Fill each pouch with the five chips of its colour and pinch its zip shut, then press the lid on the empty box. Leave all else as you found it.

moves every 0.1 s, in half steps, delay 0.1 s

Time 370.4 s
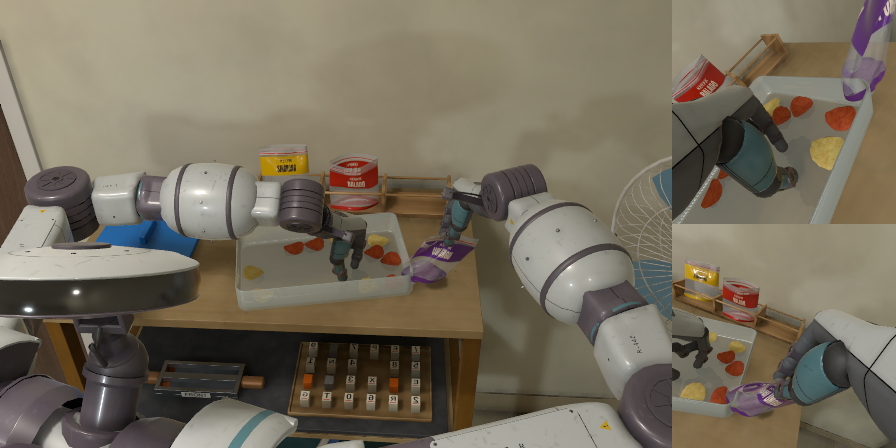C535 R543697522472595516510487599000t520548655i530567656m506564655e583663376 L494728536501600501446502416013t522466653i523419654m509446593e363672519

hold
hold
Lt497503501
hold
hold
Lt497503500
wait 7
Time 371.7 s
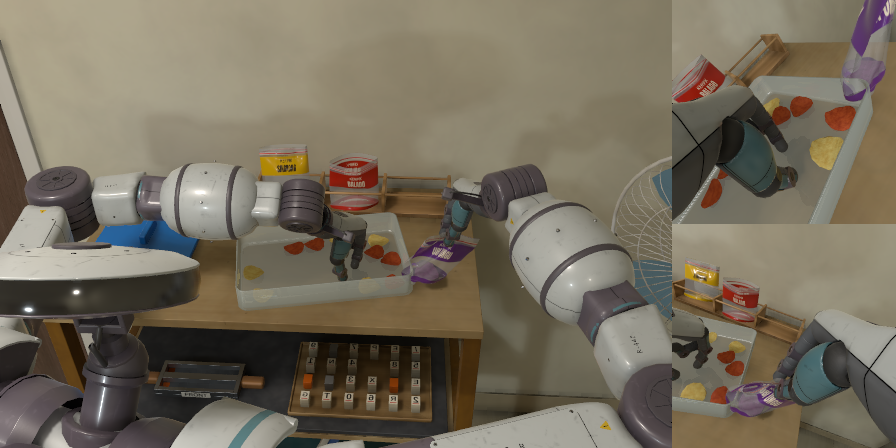C535 R543697522472595516510487599000t520548655i530567656m506564655e583663376 L494728536501600501446502416013t521465653i523419654m509446593e363672519

hold
hold
hold
hold
hold
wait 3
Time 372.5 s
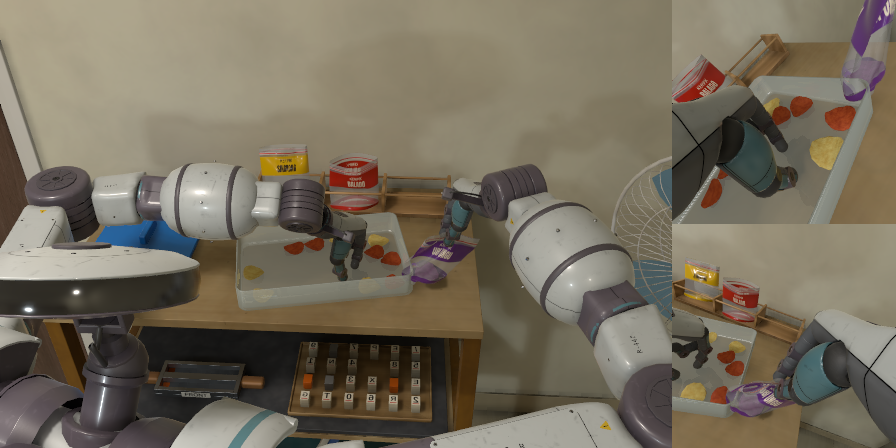C535 R543697522472595516510487599000t520548655i530567656m506564655e583663376 L494728536501600501446502416013t521465653i523419654m509446593e363672519

hold
hold
hold
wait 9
Lt497504501
hold
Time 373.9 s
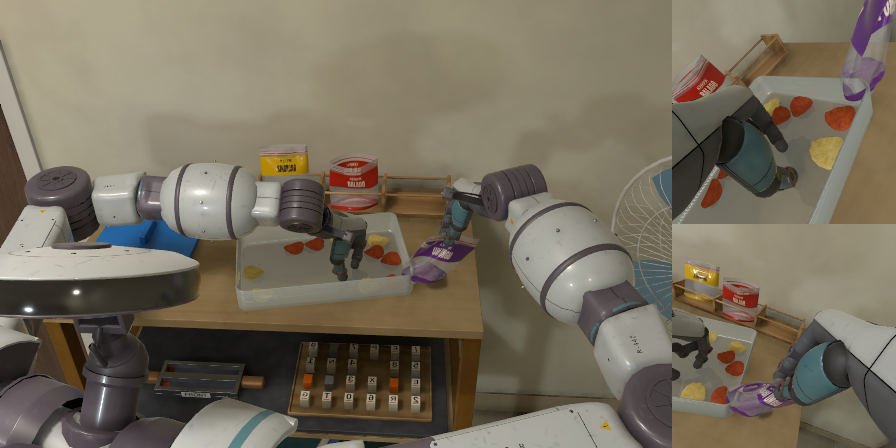C535 R543697522472595516510487599000t520548655i530567656m506564655e583663376 L494728536501600501446502416013t521465653i523419654m509446593e363672519

hold
hold
hold
Lt497504500
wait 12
Lt496503501
hold
hold
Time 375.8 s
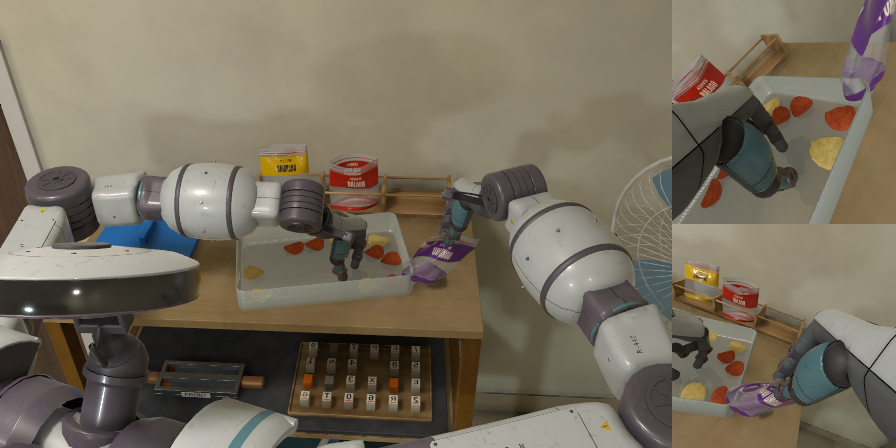C535 R543697522472595516510487599000t520548655i530567656m506564655e583663376 L494728536501600501446502416013t521465653i523419654m509446593e363672519

hold
hold
Lt498503501
hold
hold
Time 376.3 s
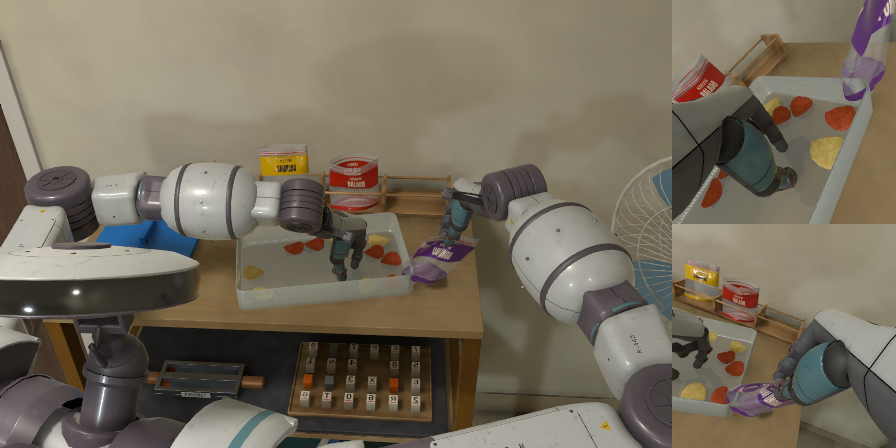C535 R543697522472595516510487599000t520548655i530567656m506564655e583663376 L494728536501600501446502416013t520466654i523419654m509446593e363671519

Lt499502500
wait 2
Lt500502500
R502498500 Lt500501500
R504498499
R506496499 Lt501501500
R508496500
R508496500 Lt500501500
R508496500
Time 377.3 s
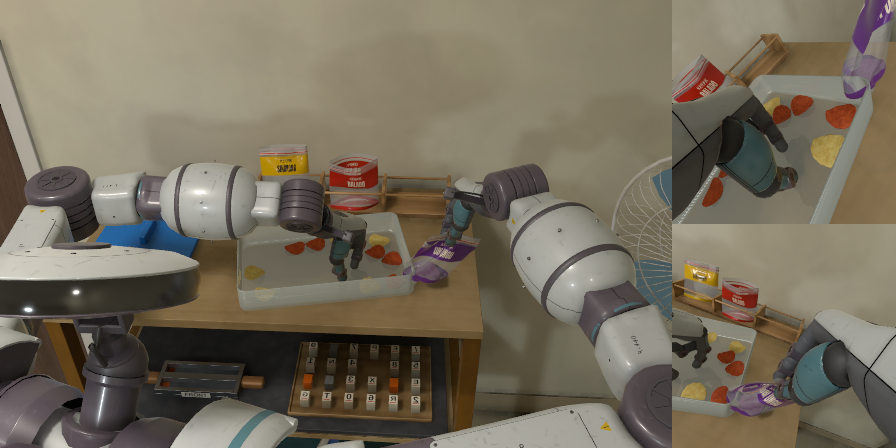C535 R543697522472595516510487599000t520548655i530567656m506565655e583663376 L494728536501600501446501416013t522466653i523419654m509446593e363671519

R508494502 Lt499501500
R506496501
hold
Lt497503501
Li500500501
